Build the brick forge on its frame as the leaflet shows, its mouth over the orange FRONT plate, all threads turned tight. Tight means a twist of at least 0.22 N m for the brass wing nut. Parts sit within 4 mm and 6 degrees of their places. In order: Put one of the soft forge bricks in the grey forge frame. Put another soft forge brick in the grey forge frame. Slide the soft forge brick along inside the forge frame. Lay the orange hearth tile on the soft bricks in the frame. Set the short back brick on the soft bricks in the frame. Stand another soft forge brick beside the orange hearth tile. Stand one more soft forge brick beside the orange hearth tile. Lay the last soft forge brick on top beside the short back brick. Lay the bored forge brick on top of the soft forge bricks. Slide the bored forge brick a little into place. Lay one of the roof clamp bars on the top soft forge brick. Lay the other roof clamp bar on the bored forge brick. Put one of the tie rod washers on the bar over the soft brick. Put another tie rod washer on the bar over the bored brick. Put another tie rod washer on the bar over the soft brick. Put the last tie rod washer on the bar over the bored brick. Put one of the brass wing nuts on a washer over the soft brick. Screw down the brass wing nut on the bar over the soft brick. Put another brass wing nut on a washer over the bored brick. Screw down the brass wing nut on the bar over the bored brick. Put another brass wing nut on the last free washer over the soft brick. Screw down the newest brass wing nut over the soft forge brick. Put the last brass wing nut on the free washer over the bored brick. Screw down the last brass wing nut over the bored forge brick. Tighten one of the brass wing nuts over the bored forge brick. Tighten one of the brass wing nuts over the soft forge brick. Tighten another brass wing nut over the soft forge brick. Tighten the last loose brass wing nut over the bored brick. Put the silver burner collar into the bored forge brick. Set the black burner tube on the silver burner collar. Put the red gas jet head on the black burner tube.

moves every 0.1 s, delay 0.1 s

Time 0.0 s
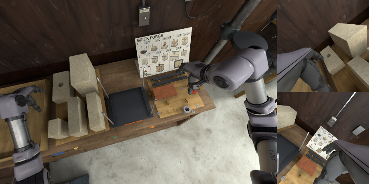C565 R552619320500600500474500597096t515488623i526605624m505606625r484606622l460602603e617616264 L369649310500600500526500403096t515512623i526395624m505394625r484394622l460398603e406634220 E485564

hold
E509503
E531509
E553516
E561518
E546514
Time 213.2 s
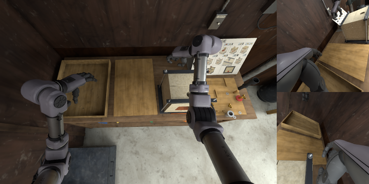C569 R558654355500600500413500550018t516523608i523569609m505544574r489540566l473537560e564624268 L436644307500600500450500413096t515525617i527382616m505381617r483381614l458387595e417646222 E500568

B527451484
B529447484
B531443483
B532441482
B532442482
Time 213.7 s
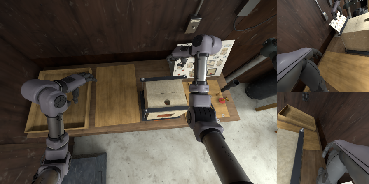C569 R560653360500600500413500550018t516523608i523569609m505544574r489540566l473537560e565623273 L438643312500600500450500413096t515525617i527382616m505381617r483381614l458387595e417645227 E500568

B531444483
B529446484
B527450485
B524455486
B521461488
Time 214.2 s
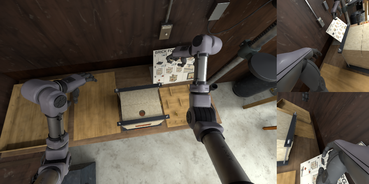C568 R556654358500600500413500550018t516523608i523569609m505544574r489540566l473537560e562624272 L434644311500600500450500413096t515525617i527382616m505381617r483381614l458387595e414646226 E500568

B518468490
B513477493
B508486495
hold
hold
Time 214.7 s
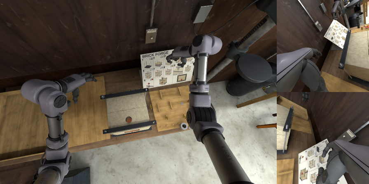C569 R558653354500600500413500550018t516523608i523569609m505544574r489540566l473537560e566623268 L436643306500600500450500413096t515525617i527382616m505381617r483381614l458387595e418645223 E500568

hold
hold
hold
hold
R507512492500501500500
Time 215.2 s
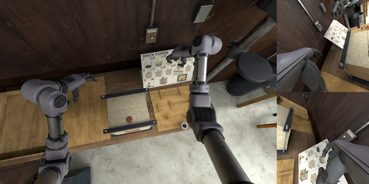C569 R557653353500600500413500550018t516523608i523569609m505544574r489540566l473537560e566623268 L435643306500600500450500413096t515525617i527382616m505381617r483381614l458387595e418645223 E500568

R515524484500502500500
R521534478500503500500
R524538476500503500500
R525541474500503500500
R525541474500504500500
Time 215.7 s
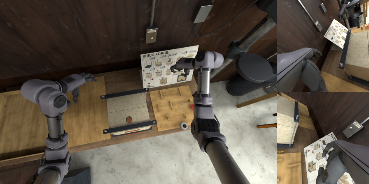C569 R567669343500600499415500553018t516523608i523569609m505544574r489540566l473537560e573632257 L435643306500600500450500413096t515525617i527382616m505381617r483381614l458387595e418645223 E500568

R524540474500504500500
R525541473500503500500
R525539475500503500500
R525541474500504500500
R525541474501504500500
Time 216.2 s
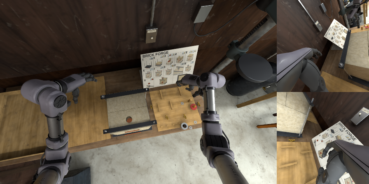C569 R581691329500600499419500559018t516523608i523569609m505544574r489540566l473537560e583640241 L435643306500600500450500413096t515525617i527382616m505381617r483381614l458387595e418645223 E500568

R524541474501503500500
R522543478500503500500
R517544483
R510540490500501499500
R503531497
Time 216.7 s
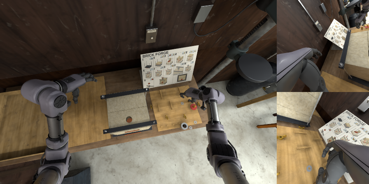C569 R592715317500600499422500563018t516523608i523569609m505544574r489540566l473537560e589642232 L435643306500600500450500413096t515525617i527382616m505381617r483381614l458387595e418645223 E500568

R499520500
R499510500
R500503500
hold
R500500500
hold
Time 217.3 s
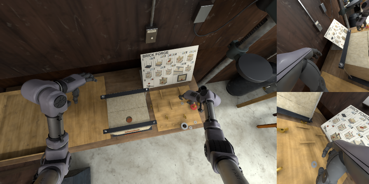C569 R592722317500600500423501563018t516523608i523569609m505544574r489540566l473537560e587641235 L435643306500600500450500413096t515525617i527382616m505381617r483381614l458387595e418645223 E500568

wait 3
R499500499
hold
hold
R500500501
hold
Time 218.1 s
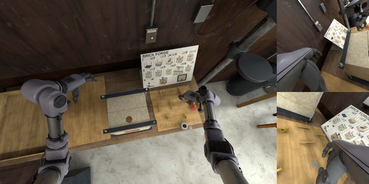C569 R592722317501600500422501563018t516523608i523569609m505544574r489540566l473537560e587641235 L435643306500600500450500413096t515525617i527382616m505381617r483381614l458387595e418645223 E500568

R498505498
R496513494
R495518493
R497517497
R499513500
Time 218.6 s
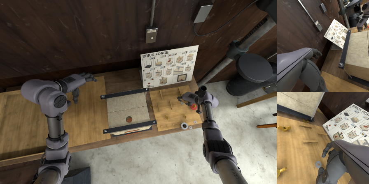C569 R590727315500600500423501563018t516523608i523569609m505544574r489540566l473537560e586642235 L435643306500600500450500413096t515525617i527382616m505381617r483381614l458387595e418645223 E500568

R500509500
R499504500
R500502500
hold
hold
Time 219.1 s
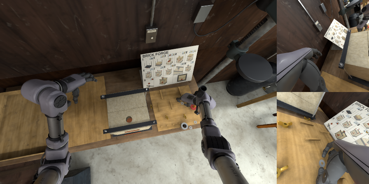C569 R590731315500600500422500563018t516523608i523569609m505544574r489540566l473537560e584640239 L435643306500600500450500413096t515525617i527382616m505381617r483381614l458387595e418645223 E500568

Ri500501501
hold
R500501499t499500500
R500502499
hold
Rt500503500i500497500
Rt500505500i499496500
hold
Ri499496501
Ri499496501
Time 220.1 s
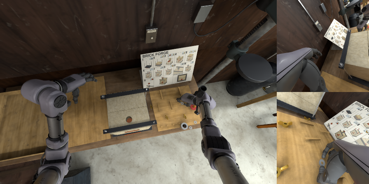C569 R590732315500600500423500563011t515528608i523565609m505544574r489540566l473537560e584640239 L435643306500600500450500413096t515525617i527382616m505381617r483381614l458387595e418645223 E500568

Ri499496501
R500502499t500502500i499496500
Rt500503500i499495500
Rt500503500
Rt501500500i500499500
Rt501503499i500498499m500500498r500500498l500500498
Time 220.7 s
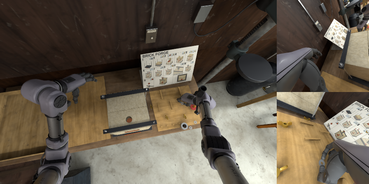C569 R590731315500600500423500563007t515529608i522560609m505544574r489540566l473537560e584640239 L435643306500600500450500413096t515525617i527382616m505381617r483381614l458387595e418645223 E500568

Ri500497498m500500497r500500497
Rt501505499i500496499m500500497l500500497
Rt500504499m500500497r500500497
Rm500500497r500500497l500500498
Rm500500497l500500498
Rm500500497r500500497l500500498
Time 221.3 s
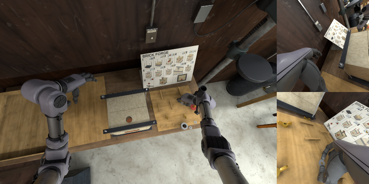C569 R590731315500600500423500563007t515530608i522560609m505544569r489540561l473537556e584640239 L435643306500600500450500413096t515525617i527382616m505381617r483381614l458387595e418645223 E500568

R500500499
R500496499t501504499m500500497r500501498l500501498
R500487499
R500476500t501505499i499495498m500501498r500501499
R499465499500501501500
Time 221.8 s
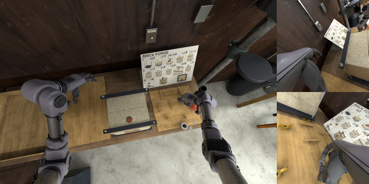C569 R590727315501600500423501563007t515530608i522560610m505544565r488541558l473538553e585642236 L435643306500600500450500413096t515525617i527382616m505381617r483381614l458387595e418645223 E500568

R498456498500502501500t501505498r500501499l500501499
R498452498500502500500
R497450497500502500500
R496451496500503501500
R495450495500504501500
